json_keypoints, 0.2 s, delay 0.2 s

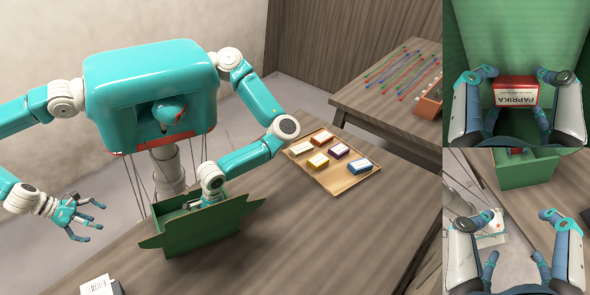R 297 -295 871, 18 69 -71, 57 -65 -49, 91, tips 0 -52 123, 53 0 123, 0 53 123, -53 0 123. L 381 72 801, 0 0 -100, -70 -72 0, 74, tips 0 44 122, 44 0 123, 0 -43 123, -44 0 123. Base. Camera 954 -120 1676, -69 27 -67, 38 92 -2
{"right": {"points": [275.9, -377.5, 955.3, 265.1, -258.7, 898.1, 329.1, -331.6, 843.2], "thumb": [0.0, -52.3, 122.7], "index": [52.6, 0.0, 123.2], "middle": [0.0, 52.6, 123.1], "ring": [-52.8, 0.0, 123.2]}, "left": {"points": [381.8, 72.4, 921.2, 348.8, 38.7, 801.3, 414.1, 106.0, 801.2], "thumb": [0.0, 43.8, 122.5], "index": [43.6, 0.0, 122.8], "middle": [0.0, -43.4, 122.6], "ring": [-43.6, 0.0, 122.9]}, "base": [0.0, 0.0, 0.000]}

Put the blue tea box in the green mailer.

{"right": {"points": [275.8, -377.5, 955.4, 265.0, -258.7, 898.2, 329.0, -331.6, 843.2], "thumb": [0.0, -52.5, 122.7], "index": [53.1, 0.0, 123.2], "middle": [0.0, 52.9, 123.0], "ring": [-53.2, 0.0, 123.1]}, "left": {"points": [381.1, 71.8, 960.0, 347.8, 37.8, 840.1, 413.8, 105.8, 839.9], "thumb": [0.0, 44.0, 122.5], "index": [43.5, 0.0, 122.8], "middle": [0.0, -44.2, 122.6], "ring": [-43.5, 0.0, 122.9]}, "base": [0.0, 0.0, 0.001]}
